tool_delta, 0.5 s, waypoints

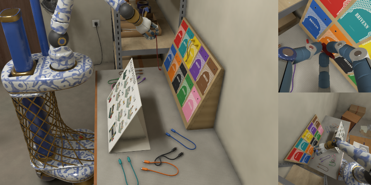R 81 639 1493, 58 69 44, 54 9 -84, 10, tips 0 -13 146, 11 6 147, -11 5 147. Base. Camera 963, 0 57 82, 100 1 0

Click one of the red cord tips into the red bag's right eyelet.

R522493479502501480490t500500500i493500497m507500497 B500500500
